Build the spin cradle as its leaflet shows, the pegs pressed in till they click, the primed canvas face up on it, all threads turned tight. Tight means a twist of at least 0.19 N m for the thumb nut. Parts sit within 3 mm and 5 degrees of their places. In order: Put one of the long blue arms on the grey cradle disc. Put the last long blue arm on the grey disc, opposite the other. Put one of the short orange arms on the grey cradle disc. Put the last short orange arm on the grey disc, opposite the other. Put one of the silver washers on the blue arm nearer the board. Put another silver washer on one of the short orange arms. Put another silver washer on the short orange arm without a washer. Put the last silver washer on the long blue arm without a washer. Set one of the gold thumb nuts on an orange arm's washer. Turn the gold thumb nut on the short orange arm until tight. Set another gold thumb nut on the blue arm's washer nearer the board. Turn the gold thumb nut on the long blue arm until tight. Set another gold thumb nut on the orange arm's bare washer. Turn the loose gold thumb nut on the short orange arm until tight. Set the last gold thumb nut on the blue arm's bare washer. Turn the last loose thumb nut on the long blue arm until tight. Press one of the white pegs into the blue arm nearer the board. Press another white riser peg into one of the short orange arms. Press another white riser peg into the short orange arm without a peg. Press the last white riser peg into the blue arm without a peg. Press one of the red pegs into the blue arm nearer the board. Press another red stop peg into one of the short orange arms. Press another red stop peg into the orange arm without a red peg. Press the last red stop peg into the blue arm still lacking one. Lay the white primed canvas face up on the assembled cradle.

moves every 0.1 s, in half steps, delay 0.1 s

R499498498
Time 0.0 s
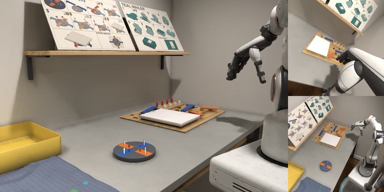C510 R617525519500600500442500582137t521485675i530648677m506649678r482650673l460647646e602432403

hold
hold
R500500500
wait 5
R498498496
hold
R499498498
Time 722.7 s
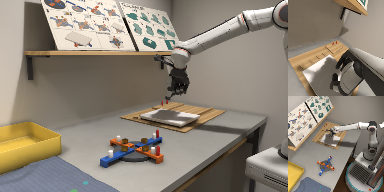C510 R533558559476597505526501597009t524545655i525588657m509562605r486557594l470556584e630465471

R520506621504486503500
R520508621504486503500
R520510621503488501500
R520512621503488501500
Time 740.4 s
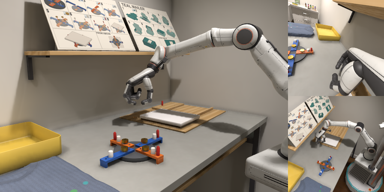C510 R497559534501596473400499494009t525545655i525588656m509562605r486557594l470555585e609481494

R548494614504536498500
R548496614504536498500
R548498614502538499500
R547504613503538501500
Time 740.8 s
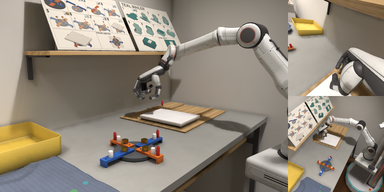C510 R507558559494596473403500522009t525545655i525588656m509562605r486557594l470555585e614481500

R548508614504538500500
R548510614504538498500
R546512615502538499500
R545516614502538499500
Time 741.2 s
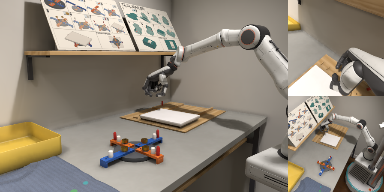C510 R517560585487596476413500550009t525545655i525588656m509562605r486557594l470555585e618484506

R545520614504538498500
R545520612504536500500
R544520610503536501500
R544520610502538499500
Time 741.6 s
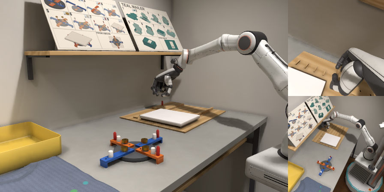C510 R527564610481596481431501572009t525545655i525588656m509562605r486557594l470555585e619490515

R545520612504538498500
R537528600504534498500
R526542576504528498500
R510548544504518500500
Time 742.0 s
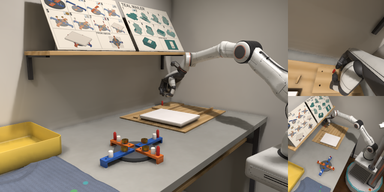C510 R536570633477596486452501588009t525545655i525588656m509562605r486557594l470555585e618501524

R500540518
R496526502
R496512495502500499500
hold
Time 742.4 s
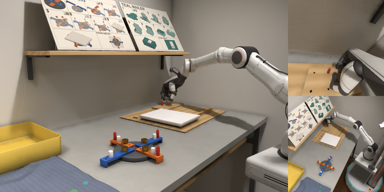C510 R537578637476596489457500590009t525545655i525588656m509562605r486557594l470555585e617503525

hold
hold
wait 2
R499500498
hold
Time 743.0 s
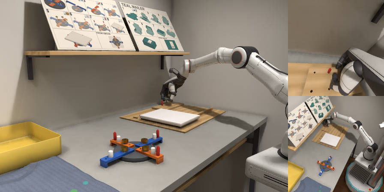C510 R536578637476597489457500590009t525545655i525588656m509562605r486557594l470555585e617503525

hold
hold
hold
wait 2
R492500493
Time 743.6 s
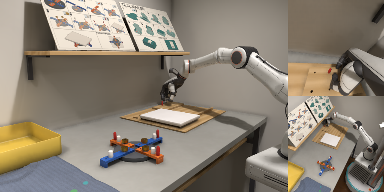C510 R536578637476597489457500590009t525545655i525588656m509562605r486557594l470555585e617503525

R483502488
R475506485
R476510487
R487514491
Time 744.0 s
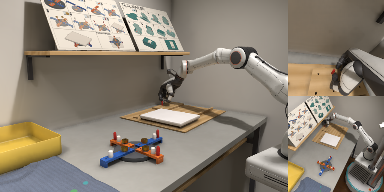C510 R532579635476597489457500590009t525545655i525588656m509562605r486557594l470555585e616503524

R496514495
R498508496
hold
hold
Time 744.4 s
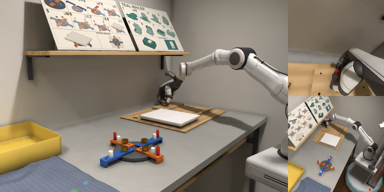C510 R530582634476597489457500590009t525545655i525588656m509562605r486557594l470555585e614504524

Rt500503499i500498500
R502498499t500505500i501496501
hold
Rt499503500i500495500
Rt500503500i500494500
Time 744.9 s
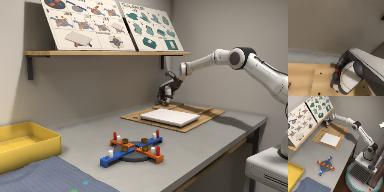C510 R530582634476597489457500590003t525550655i526585657m509562605r486557594l470555585e614504524

Ri500494500
Rt500499500i500498500
Rt501508495i502491494m500500498r500500498l500501498
Rt503518490i504483489m500499495r500500496l501500496
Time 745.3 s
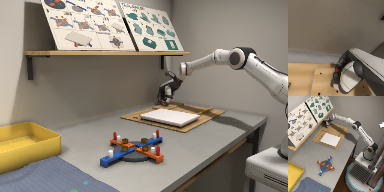C510 R530582634476597489457500590000t524550655i526581658m509562605r486557594l470555585e614504524

Rt504525486i505477485r500500496l501501496
Rm500500495r500500496l501501496
Ri502477486m500500495r500500496l501501496
Rt504524487m500500496r500501496
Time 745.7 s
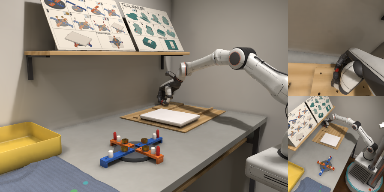C510 R530582634476597489457500590000t524552654i526579656m509562599r486557588l470556579e614504524

Rm500500496r500501496l500501497
Ri505477485m500500496r499501496l500501497
R502496499m500500496r499501496l500501497
R501484497t505523487i505478486m500501496r499501497l500501497
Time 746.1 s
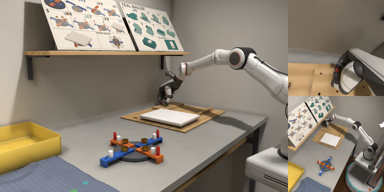C510 R530582634476597489457500590000t524552654i526579656m509562593r486558583l470558575e614504524

R500466496t504519490i504482489m500501496r500501497l500501497
R496444482t503515493i503486492m500501496r500501497l500501497
R490436460500498500500t502511495i502489494m500501497r500502498l500501498
R481446427500494500500t503512494m500502499
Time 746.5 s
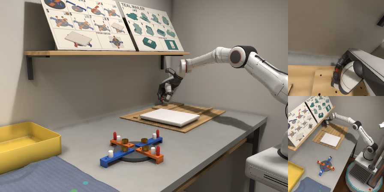C510 R530575632476596489457500590000t524552654i526579656m509563588r486559580l469559572e615501523

R474462399499492498500t503514494i503487493m500501501r499502500l500500501
R469474384499492498500t503514493r499502500
R467480380499490498500t503517492i503484491
R467482380499490498500t503519490i502482489
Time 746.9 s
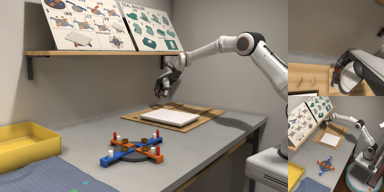C510 R524566613477597488453499588000t524552654i527579657m509564588r485561579l468560572e617486509

R468482382497490499500t504521489i503479487
R468482382497490499500t504523487i503477485
R468484382497492499500t505524487
R466484383497492499500
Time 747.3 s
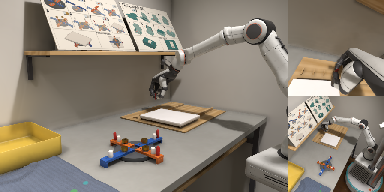C510 R516563587478597487447499585000t524553654i526579657m509564588r485561579l468560572e619476495

R466484383497490499500t505524486
R468486382497490499500
R468490382498490501500
R468492382498490501500
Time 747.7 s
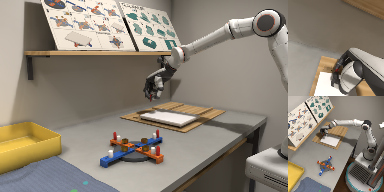C510 R508560561479597486442500581000t524553654i526579657m509564588r485561579l468560572e622470483

R467494380497490499500
R467496380497490499500
R468496382497490499500
R468498382498490501500
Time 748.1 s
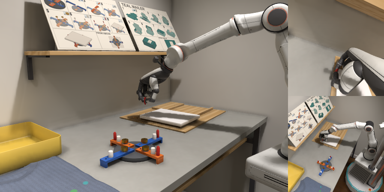C510 R501559534480597484436500577000t524553654i526579657m509564588r485561579l468560572e624467474

R467502380498492501500
R468506382498492501500
R468506382498490501500
R469508384498490501500
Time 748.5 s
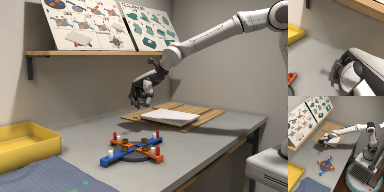C510 R492560505481597483431500572000t524553654i526579657m509564588r485561579l468560572e624466466

R469510384497490499500
R468512382499490498500
R468514382500490500500
R468516382498492501500
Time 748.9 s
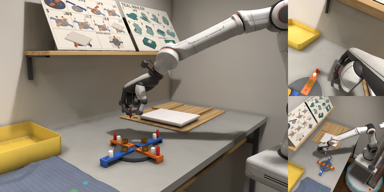C510 R485562482483597482427500568000t524553654i526579657m509564588r485561579l468560572e621467462

R468514387498492501500
R469514384498490501500
R468516382498490501500
R469516384498490501500
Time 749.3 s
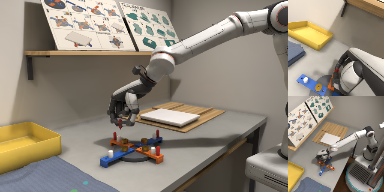C510 R477566453485597481422500563000t524553654i526579657m509564588r485561579l468560572e612471454

R470516390498492501500
R475526410499494503500
R482536435499494503500
R492538464
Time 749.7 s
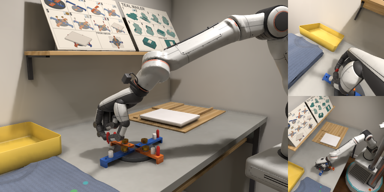C510 R470572430486597480419500558000t524553654i526579657m509564588r485561579l468560572e604476448

R499530489
R503518501
R502502504498500501500t505521489i504480488l501500500
R501496502t504517492i503484491m500501498r500501498l500501499
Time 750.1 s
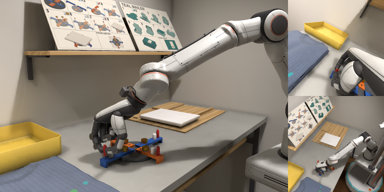C510 R469578427485597479418500557000t524553654i526579657m509564588r485561579l468560572e602477447

Rt503512494i502488493l500501498
Rt503511495i502489494m500500499r500501499l501500499
Rm500500501l501499501
R504498503
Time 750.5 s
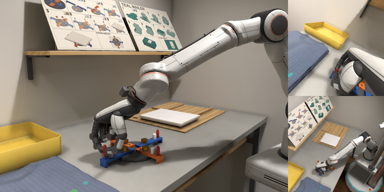C510 R469578427485597479418500557000t525552654i526579656m509565587r486562577l468561570e602477447

Rt503513494i503488494m500500502r500499501
R502496504i503488493
Rt503514493i502487492
Ri501486492
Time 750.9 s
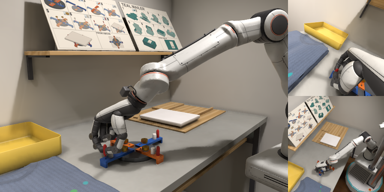C510 R469577428485597479418500557000t525552654i528579657m509565589r486561579l468560571e602477447

hold
Rt503515492
Rt502516492i503485492
hold
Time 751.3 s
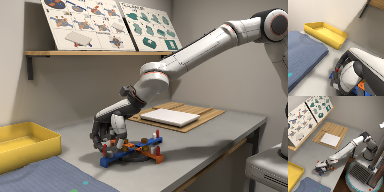C510 R469577428485597479418500557000t526552654i526579656m509565589r486561579l468560571e602477447

Rt502517491i503484491
hold
Rt503518491i504483490
hold
R502500499t503519490i504482489
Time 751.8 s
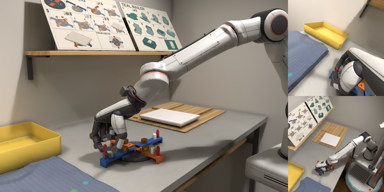C510 R469577428485597479418500557000t525552654i526579656m509565589r486561579l468560571e602477447

R504504498t503520490
R504508500i504481489
R503508501t503521489i504481488
R503506501i504480488
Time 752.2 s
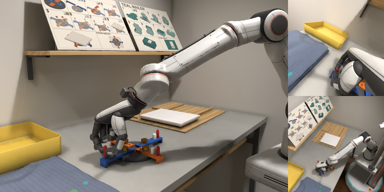C510 R469579428485597479418500557000t525552654i526579656m509565589r486561579l468560571e602477447

R503504501t503521488
R503504501t503522488
R503508501i503479487
R503510501t504524487i504477486
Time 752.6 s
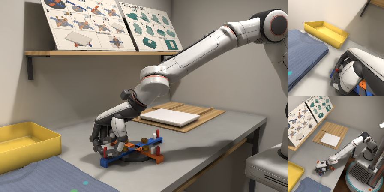C510 R469580428485597479418500557000t525552654i527579656m509565589r486561579l468560571e602478447

R503496501t504524486i504477485
hold
hold
hold
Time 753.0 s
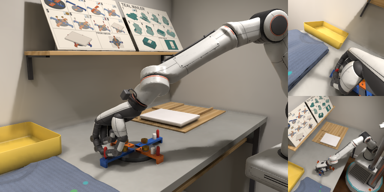C510 R469580428485597479418500557000t526552654i526579656m509565589r486561579l468560572e602478447

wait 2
R500502500
R500506500
R503510501
R503512501
R503512501
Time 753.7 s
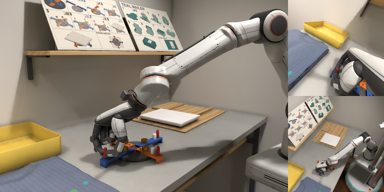C510 R469580428485597479418500557000t526552654i526579656m509565589r486561579l468560572e601478447

hold
hold
R503506501
R504502500
hold
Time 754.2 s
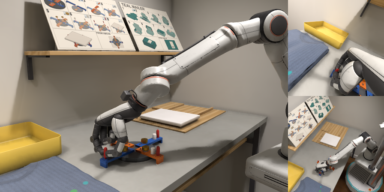C510 R469580428485597479418500557000t526552654i526579656m509565589r486561579l468560572e601478447

R503504501
R503508501
R503510501
R503510501
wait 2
R503516501
R503520501
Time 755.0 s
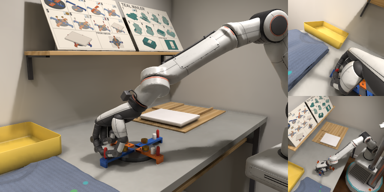C510 R469580428485597479418500557000t526552654i526579656m509565589r486561579l468560572e601478447

R503524501
R503526501
R504528500t502525487
R504532500
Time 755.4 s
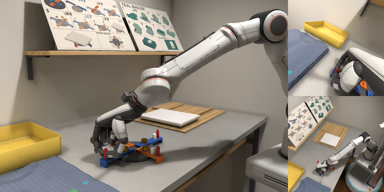C510 R469582428485597479418499557000t526552653i526579655m509565589r486561579l468560572e601478447

R504526500
hold
hold
R504520500
R504512500
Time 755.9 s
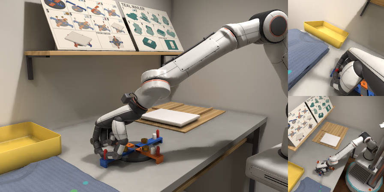C510 R469582428484597479418499557000t526552653i526579655m509565589r486561579l468560572e601478447

R503506501
R503500501
hold
R503500501
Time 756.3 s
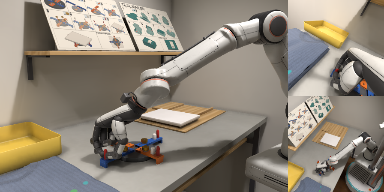C510 R469582428485597479418500557000t526552654i526579656m509565589r486561579l468560572e601478447

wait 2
Rt501513494i502488494
Rt501500500i500499500
Rt500499500i500501500
Rt500498500i500502500
Rt500498500i500502500
hold
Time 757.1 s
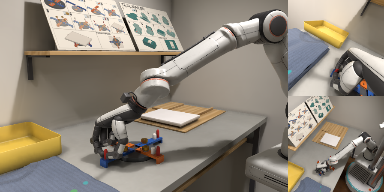C510 R469582428485597479418500557002t526550654i526581656m509565589r486561579l468560572e601478447

hold
hold
Rt499497500i499505500m500498507r500499502l500499502
R503496501m500499508r500497509l501497507
R503488501i499504500m500500508r500498507l502496507
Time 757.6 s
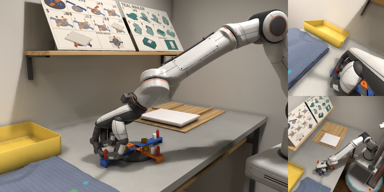C510 R470582428485597479418500557004t526548654i526583656m509564591r486561579l468559572e601478447

R502476499m500502506r500496506l502498507
R500458500m500500503r500497505l501500504
R500442500m500500503r500498504l500501504
R503442501m500500503r500500503l500500503
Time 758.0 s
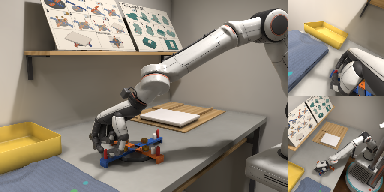C510 R469575428485597479418500557009t525546654i525587656m509564600r486556590l470556581e604476447

R503454501r500501502
R503470501m500500502r500501502
Rm500499502r500501502l501500501
hold
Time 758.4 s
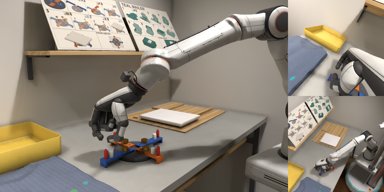C510 R470567428485597479418500557009t525546654i525588656m509563603r486556593l469556584e606475448

Rm500499502
hold
Rt500499502i500502503
Rt500490511i497514514
Rt499473521i496536521
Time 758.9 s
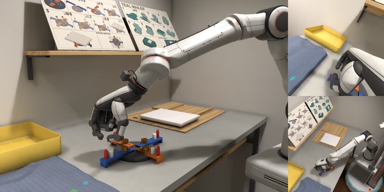C510 R470567428485597479418500557009t525545655i525588657m509562605r486557594l470556585e606475448

Rt499455520i496550515
Rt498455509i500540504
Rt497468499i501520498
Ri501507498
